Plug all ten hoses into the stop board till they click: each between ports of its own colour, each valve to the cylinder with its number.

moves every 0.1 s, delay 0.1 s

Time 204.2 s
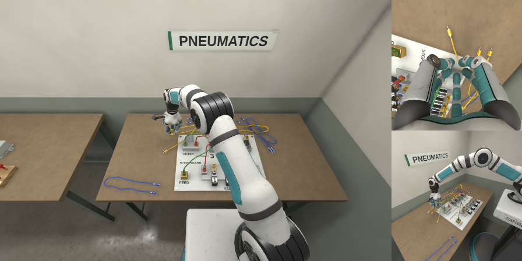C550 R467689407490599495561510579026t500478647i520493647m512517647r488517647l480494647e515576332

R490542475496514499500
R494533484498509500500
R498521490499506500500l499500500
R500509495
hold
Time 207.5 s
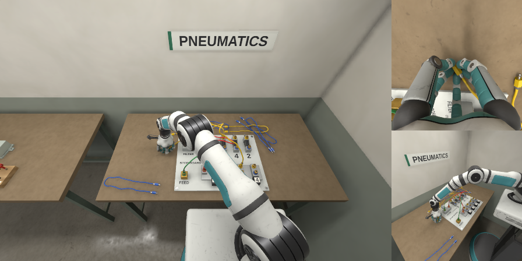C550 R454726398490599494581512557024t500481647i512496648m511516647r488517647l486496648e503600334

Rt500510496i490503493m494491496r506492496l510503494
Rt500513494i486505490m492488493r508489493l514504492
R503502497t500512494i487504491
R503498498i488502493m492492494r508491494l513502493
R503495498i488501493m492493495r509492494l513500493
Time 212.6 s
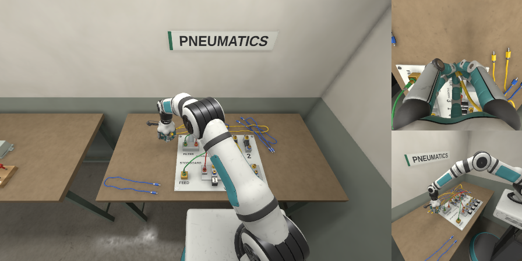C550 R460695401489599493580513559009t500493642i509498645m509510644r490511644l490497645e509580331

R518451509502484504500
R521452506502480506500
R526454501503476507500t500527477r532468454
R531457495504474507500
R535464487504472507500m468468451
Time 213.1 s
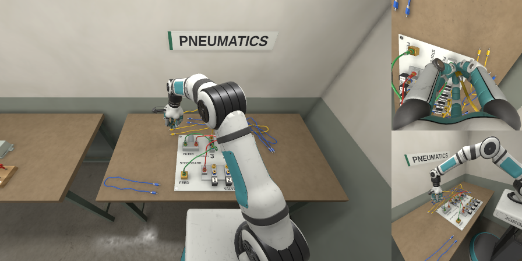C551 R471669404482598493552516584009t500492642i509498645m509510644r490511644l490497645e520564326

R539473480505470508500
R540481476506470509500m468468450r532469453
R539486474507470509500
R537489472508470508500
R536491471509470508500t500526478r533469453l543514449
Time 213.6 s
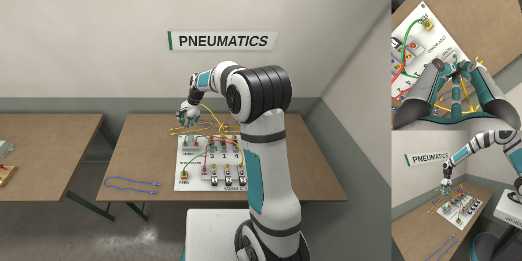C550 R491657393470595491497508600009t500492642i509498645m509511644r490511644l490497645e534547315

R536493471509471509500
R535495470510471509500
R534496469511471509500
R533498467511471508500t500525479i457510451m467468449r533469452l543513448
R532500466512472508500
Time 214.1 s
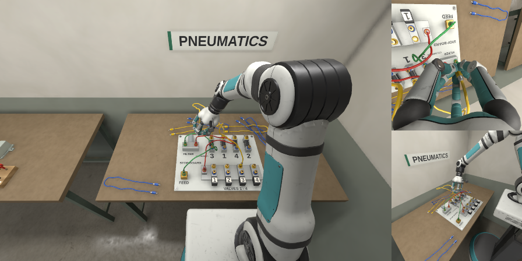C550 R510654377459591490446484582009t500492642i509498645m509511644r490511644l490497645e545537303

R531502465513472509500
R531504463513473509500
R531508464513474509500t500525480m467468448r534469451l543514448
R531515467514474509500
R528524476514475508500
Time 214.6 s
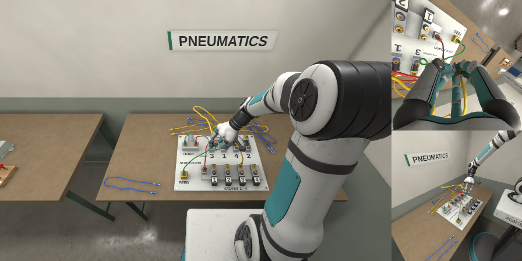C550 R526658358449585489419456539009t500492642i509498645m509511644r490511644l490497645e552533293

R518536493514477507500
R509544509513479507500
R502547519512482507500
R498547521510486506500
R497546517507491503500t501524480r535469450l543514447
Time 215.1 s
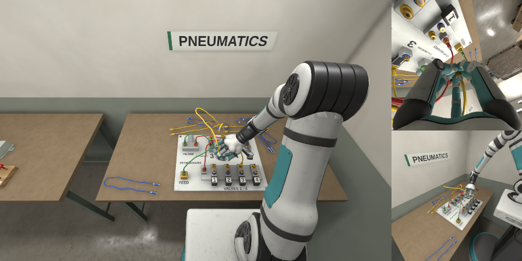C550 R532680359441580487420440494009t500492643i509498645m509511644r490511644l490497645e559542310

R498543512504496501500t500529473i457513448m473465454r527466456l542513450
R499536506502499500500
R500528502
R500519500
R501511500
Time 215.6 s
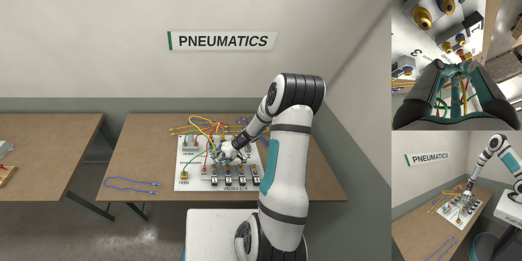C550 R531700364440579487422439486008t500493642i509499645m510510644r488509643l490497644e561558327

R501505499
hold
hold
hold
hold
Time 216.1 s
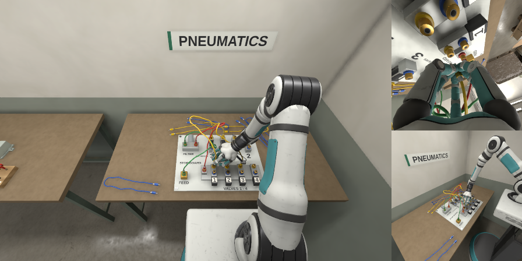C550 R531703364441579488422439486008t500493642i509499645m510510644r488509643l490497644e562560329

hold
hold
R500502500501500499500
R500505500501500498500
R500507499500500498500
R501508499
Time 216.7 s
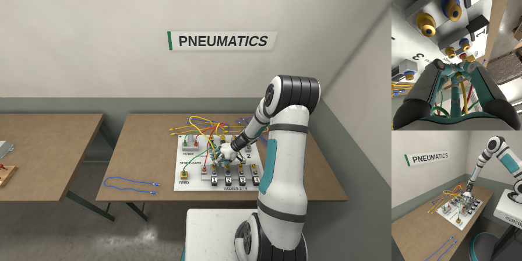C550 R531704365442581488421441486008t500493642i509499645m510510644r488509643l490497644e561561330

R501507499
R501505500501500500500
R500504500
R500504499
R500504498
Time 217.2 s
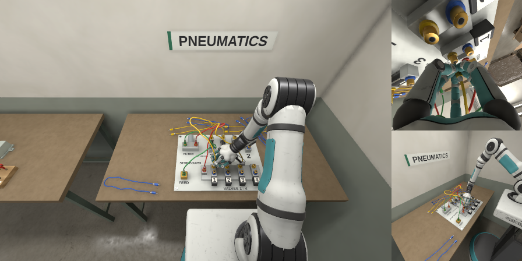C550 R531708365443581489420442486008t500493642i509499645m510510644r488509643l490497644e561563332

R500503499
hold
hold
R500504499
R500506499
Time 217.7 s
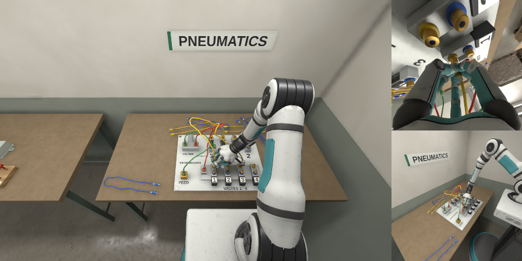C550 R531709365443581488420441486008t500494642i509499645m510510644r488509643l490498644e561564333

R499507500
R498506500
Rt500527475i457512449l542512451
hold
hold
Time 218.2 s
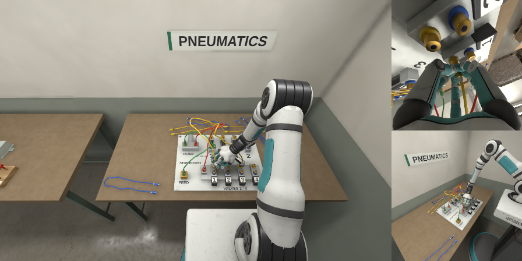C550 R531710365443581488420441486008t500494641i509499644m509510644r488509643l491498644e561566334

R499501500
R500500500t500521482i464510464m477471468r524473469l535511466
R500499500t500508495i485504491m491488492r510489492l514504491
Rt500499500i500501500m499500500r501500500l501500500
Ri500500499m500501500r500501500l500500499
R500501499t500500499i500500499l500500499
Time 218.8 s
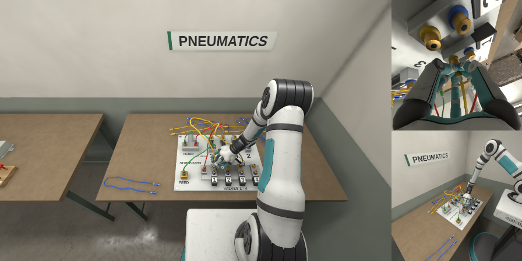C550 R532710365443581488420442486012t500491643i511499646m511512645r487511645l489497645e562565333

Ri500500499m499499499r500500499l500500499
Rt500499499i501499499m500500499r499501499l499499499
hold
Rr500501499
Rm500500498
R500498499500500499500
R499496499501500494500
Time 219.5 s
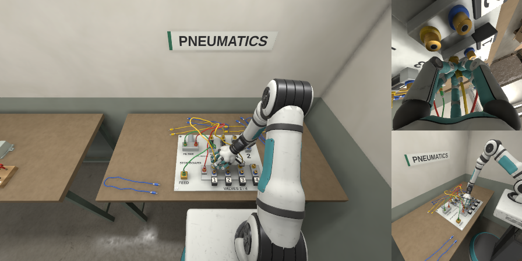C550 R532710364443581489420442486016t500489642i512498644m512513644r486513643l487496644e562565333

R498494499502500488500
R497493498503500485500t500498501i502499501m500500501r500501501l498499501
R496493498503500485500t500496502i505498501m500501502r501502501l496498501
R498495499502500491500t500496502r501501501l496499501
Ri504498501m499500501r502500501l497499501
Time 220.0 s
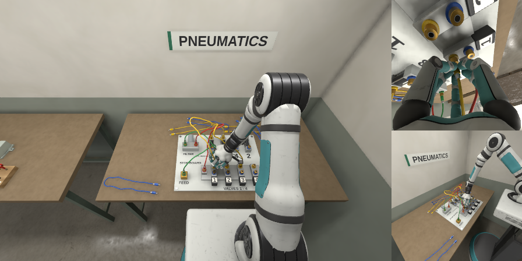C550 R531708364462592492409462484018t500487643i515497645m512514645r486514644l485495645e554558328

R501500499t500497502m500500501r502500502
Rt500496502i500498501m500502501r501504502l499499501
Rt500500502i497500501m498499501r502501501l503500501
Rt500502502m498498501r503498501l503501501
Rt500503501i496501500l504501500
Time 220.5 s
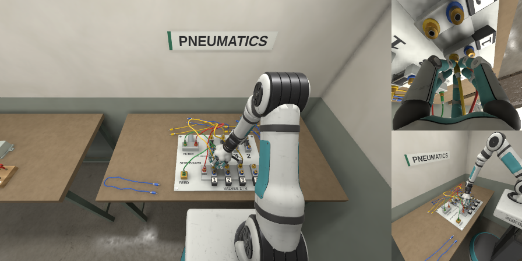C550 R531708364463593493409462484021t500483646i516495647m511515646r488516646l483494646e552557327

Rt500504500i495501500m497496500r503496500l505502500
Rt500505500i495501500m497496500r503495500l505502500
Rt500505500i495501500m497496500r501499499l505502500
Rt500501499i498501499m499499499r502498498l502501499
Rt500517489i477507484m486480484r515479484l523507484
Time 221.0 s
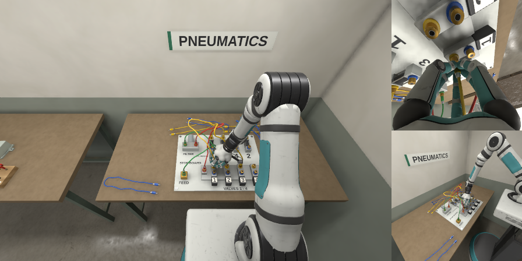C550 R531708364463593493409462484013t500488648i512496648m509512648r490514648l487496648e552557327

Rt500531476i460513463m475466463r526464464l540513463
Rt500538465i453515444m471460445r530458445l547515444
hold
hold
Rt500536467m471462447l545515446
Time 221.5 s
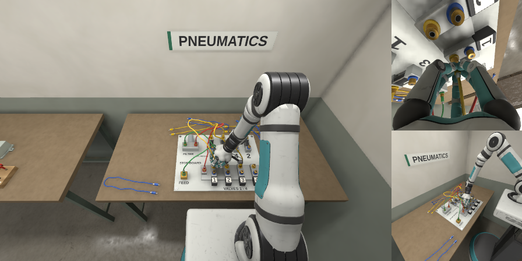C550 R531708364463593493409463484007t500490645i510497646m508509646r491510646l490497646e552557327

Ri455515446
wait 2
R499498498502500498500
R499498498503500497500
R498498498504500496500
R498499498504500496500
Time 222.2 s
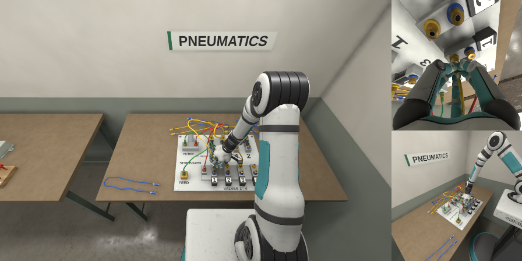C550 R531708364467594495407466483007t500491645i510497646m508509646r491509646l490497646e551556326

R498502498
R499506498
R498510499
R498512499
R497512498
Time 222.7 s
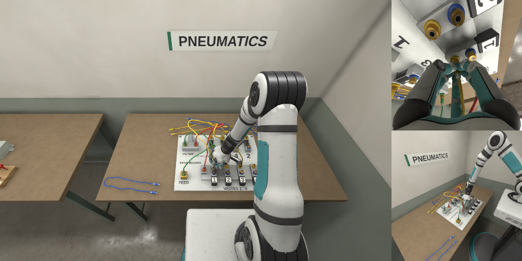C550 R530710365470595498406470482007t500491645i510498646m508509646r491509646l490497646e549556327

R497512498
R496513498
R496514498
hold
hold
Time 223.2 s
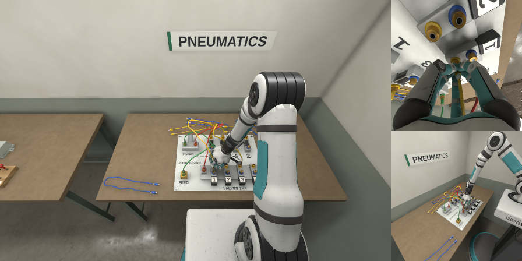C550 R530710365469595499407469482007t500492644i509499645m508510646r490509646l490498645e549557328

hold
R497507498
R498501499
R499498499
R500497499
R500497499
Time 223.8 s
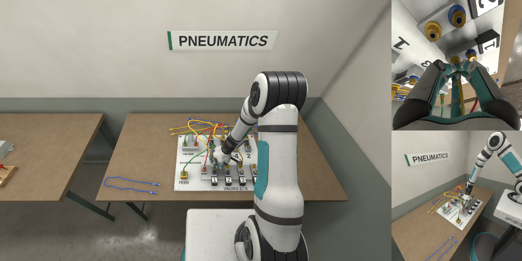C550 R531710364469595498407469482007t500492644i509498645m508509646r490509646l490498645e550556326

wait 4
Rt500531472i458512453m472463452r530464452l543513453
R500498499t500519486i471508476m480475475r521476475l529508476
Rt500498499i497500497m496496496r506497496l504500497
Rt500487502i510495501m504507500r498508500l490496501
Rt500484502i514494501m506511500r496512500l486495501
Rt500485502i515494501m506512500r496512500l486495501
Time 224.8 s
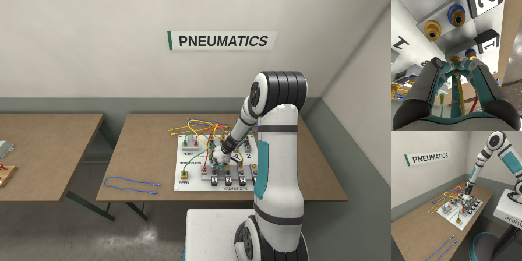C550 R531710364469595498407470482016t500485645i513496645m510512646r489512646l486495646e550556326

R501499499t500494501i508497501m504507501r496510500l492498501
R501498499t500500499i502500500m501502501r497506500l499500500
R504491500t500499500i502500500m502502501r496507500l498500500
R507482500t500495500i505499500m503504500r494508500l495498500
R513472500t500492500i507498500m505506500r493509500l493498500
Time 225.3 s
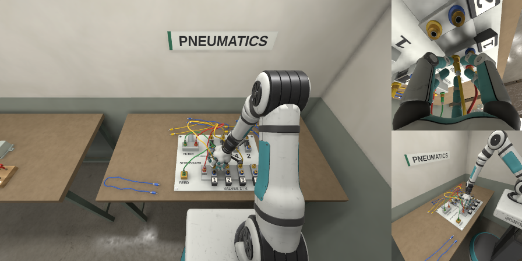C550 R532707364469595498407469482038t500475646i524492646m515521647r483525646l476492647e551555325

R518465501t500494500l494498500
R523464502
R525465503m501501500r500499500
R523464504r502495501
R519465503r503495501
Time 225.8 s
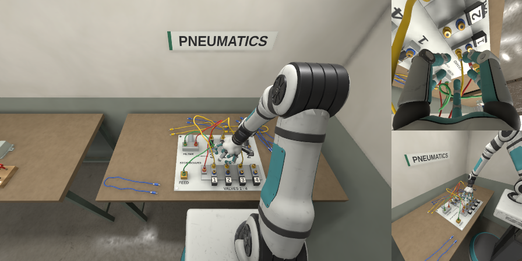C550 R542688366469595498407469482053t500468647i531490646m519527647r478532646l469490647e555544313

R513472501r503496500
R508481501
R504491500
R502498499
hold
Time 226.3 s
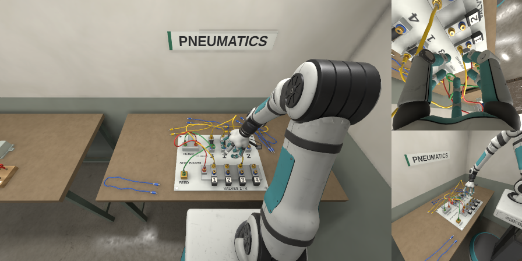C550 R547678367469595498407469482050t500468647i531490646m519526647r481527646l469490647e557539305

hold
R500499499
hold
hold
R500500499
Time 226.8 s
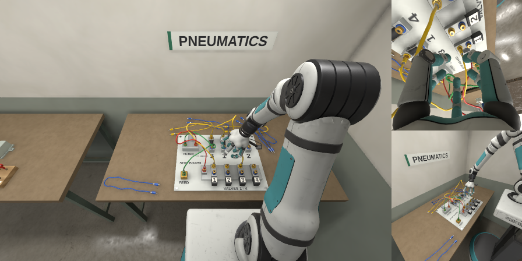C550 R547678367469595498407469482050t500468647i531490646m519526647r481527646l469490647e557539305

hold
hold
hold
hold
R498499489t500502500i499500500m499498500r500499500l502500500
R494499477t500505500i495501500m497495500r502496500l505502500
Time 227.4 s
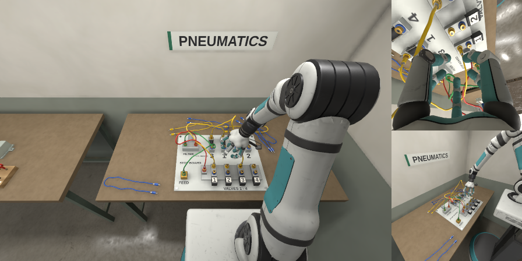C550 R547678366469595498407469482050t500468647i531490646m519526647r481527646l469490647e557539305

R489499462t500509500i492503500m495493500r504493500l508503500
R483500451t500511500i490503500m493491500r506491500l510503500
R472500451500501499500t500505500i490503500m496495500r507491500l510503500
R461501458499501497500t500505500i495502500m496495500r503496500l505502500
R451502469499502496500t500504500i496502500m497496500r503496500l504501500
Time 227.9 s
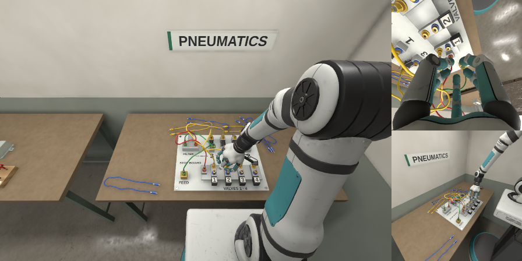C550 R536678345471596498406471483028t500478647i520493647m513518647r487518647l480493647e553533293

R445503480499503495500t500509497i490503495m493490495r506492495l510503495
R442503488499504495500t500501500i498500500m499498500r501499500l502500500
R441503492499504494500t500499500m500501500r500500501
R441503494499504494500
R440503494499505494500i502500501l498500501
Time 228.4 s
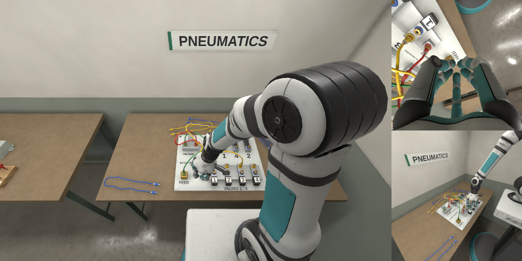C550 R505680335482598498402482489019t500482646i516494646m510514646r489514646l484494646e540531288

R440503494499506493500
R440503496499505493500
R440504500500505493500
R441504504500505493500t500498500i502499500m501501500r499501500l498499500
R443505511500505494500t500495500i506498500m504504500r497504500l495498500
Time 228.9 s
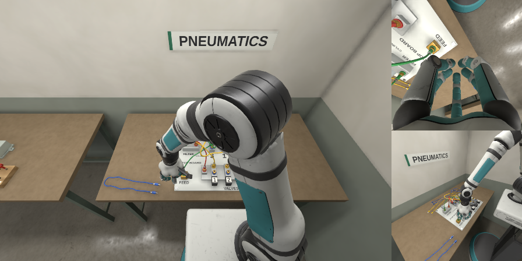C550 R472683334497600499400497499021t500481646i517495647m510515647r489515647l483495647e521537292

R447507518500505494500t500495500m504505500r497505500l494498500
R452515522500504494500t500496500m503504500
R459526522501504495500
R470537517501504496500
R480542511501503497500
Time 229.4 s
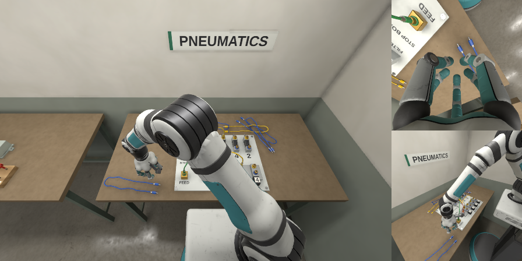C550 R446693344509600499401509508033t500476646i523493647m514520646r486520647l477493647e499555300

R489535507
R495523503500501499500
R499510501
hold
hold
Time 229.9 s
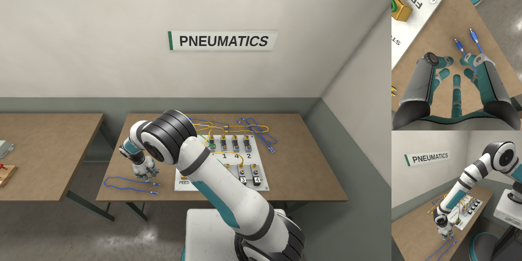C550 R441707347513599498401513510033t500476646i523493647m514520646r486520647l477492647e490570306

hold
R501499499
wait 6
R505505495
R508513492501501501500
R510520489501502501500
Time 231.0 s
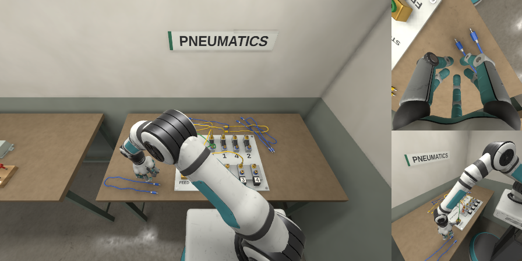C550 R442708346513599498401513510033t500476646i523493647m514520646r486520647l477492647e490570306

R511524487500503500500
R510526489500502500500
R508525492
R505519495
R503513497
